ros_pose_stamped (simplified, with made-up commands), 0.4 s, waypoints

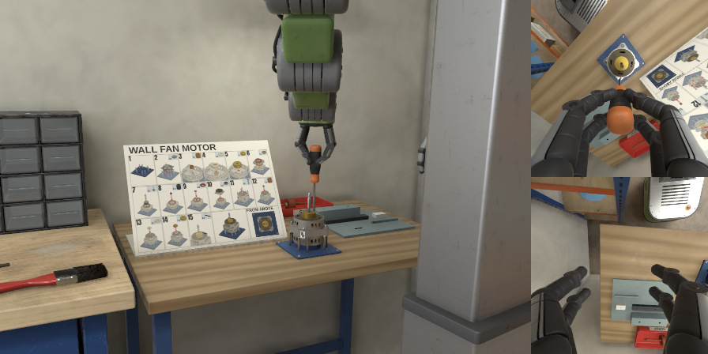R 380 -508 206, 0 1 -100, 5 100 1, 90, tips 18 -53 146, 18 53 147, -18 53 147, -18 -53 147. L 528 -180 234, 0 0 -100, 77 64 0, 7, tips 19 12 145, 18 -11 145, -18 -10 145, -18 12 145. Base. Camera -458 600 423, 83 -52 -19, -53 -85 1
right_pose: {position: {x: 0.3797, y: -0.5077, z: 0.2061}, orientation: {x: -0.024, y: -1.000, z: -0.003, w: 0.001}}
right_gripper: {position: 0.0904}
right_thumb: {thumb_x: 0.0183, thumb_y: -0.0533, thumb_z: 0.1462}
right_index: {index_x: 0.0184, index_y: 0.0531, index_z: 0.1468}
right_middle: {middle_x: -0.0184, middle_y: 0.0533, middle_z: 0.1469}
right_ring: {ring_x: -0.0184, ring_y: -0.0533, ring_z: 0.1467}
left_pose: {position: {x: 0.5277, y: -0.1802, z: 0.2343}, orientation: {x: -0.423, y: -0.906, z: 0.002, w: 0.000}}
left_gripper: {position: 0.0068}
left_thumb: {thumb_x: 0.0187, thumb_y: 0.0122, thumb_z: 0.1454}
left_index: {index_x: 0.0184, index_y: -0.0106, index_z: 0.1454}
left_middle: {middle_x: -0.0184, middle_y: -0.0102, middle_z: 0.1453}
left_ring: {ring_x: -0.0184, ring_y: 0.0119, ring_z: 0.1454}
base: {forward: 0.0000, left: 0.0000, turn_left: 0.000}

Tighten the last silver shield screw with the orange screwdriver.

right_pose: {position: {x: 0.3798, y: -0.5078, z: 0.2061}, orientation: {x: -0.024, y: -1.000, z: -0.003, w: 0.001}}
right_gripper: {position: 0.0912}
right_thumb: {thumb_x: 0.0188, thumb_y: -0.0530, thumb_z: 0.1462}
right_index: {index_x: 0.0184, index_y: 0.0533, index_z: 0.1467}
right_middle: {middle_x: -0.0184, middle_y: 0.0542, middle_z: 0.1467}
right_ring: {ring_x: -0.0184, ring_y: -0.0535, ring_z: 0.1465}
left_pose: {position: {x: 0.5272, y: -0.1801, z: 0.2311}, orientation: {x: -0.781, y: -0.625, z: 0.002, w: 0.002}}
left_gripper: {position: 0.0000}
left_thumb: {thumb_x: 0.0171, thumb_y: 0.0016, thumb_z: 0.1406}
left_index: {index_x: 0.0234, index_y: 0.0063, index_z: 0.1376}
left_middle: {middle_x: -0.0134, middle_y: 0.0068, middle_z: 0.1371}
left_ring: {ring_x: -0.0134, ring_y: -0.0081, ring_z: 0.1355}
base: {forward: -0.0002, left: 0.0000, turn_left: 0.000}
